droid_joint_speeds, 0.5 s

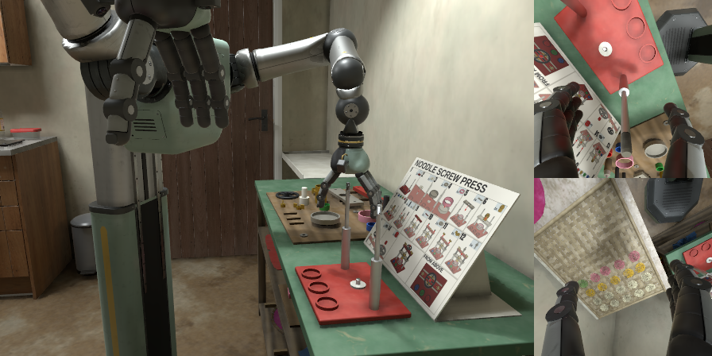R joints 5 139 -11 102 -73 46 13, 376 -547 439, 0 0 -100, 0 100 0, 126, tips 0 -75 145, 23 74 147, 0 74 147, -23 74 147. L joints 105 19 -111 106 -71 10 167, 477 60 184, -1 1 -100, -99 16 1, 122, tips 0 71 145, 23 -69 147, 0 -69 147, -23 -69 147. Torso joints 749. Base. Camera 599 -893 469, -32 92 -22, 94 33 -1

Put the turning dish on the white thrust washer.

[-0.01, 0.00, -0.01, -0.01, 0.00, 0.00, -0.01, 0.00, 0.000, 0.000, 0.000, 0.000, 0.000, 0.000, 0.000, 0.000, 0.000, 0.000, 0.000, 0.000, 0.06, 0.69, -0.21, 0.43, 0.05, -0.20, -0.35, 0.08, 0.000, -0.004, 0.001, 0.000, 0.005, 0.001, 0.000, 0.004, 0.000, 0.000, 0.004, 0.000, -0.001, 0.000, 0.000, 0.000]
